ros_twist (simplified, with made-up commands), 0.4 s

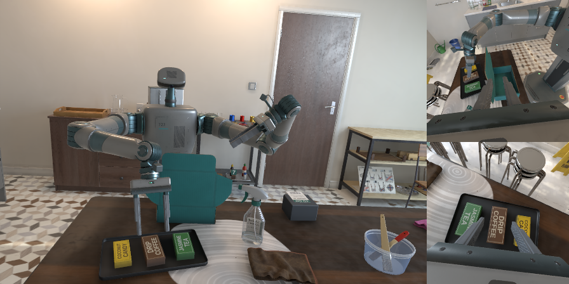R 821 -184 89, 44 2 -90, 5 -100 0, 79. L 660 144 334, -21 -76 -61, -96 26 0, 30. Base. Camera 1667 -297 617, -91 32 -25, 32 95 7

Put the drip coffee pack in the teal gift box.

right_twist: {linear: {x: 0.005, y: -0.003, z: -0.015}, angular: {x: 0.00, y: 0.00, z: 0.00}}
right_gripper: {position: 0.079}
left_twist: {linear: {x: 0.000, y: 0.000, z: 0.000}, angular: {x: 0.00, y: 0.00, z: 0.00}}
left_gripper: {position: 0.030}
cmd_vel: {linear: {x: 0.000, y: 0.000}, angular: {z: 0.000}}
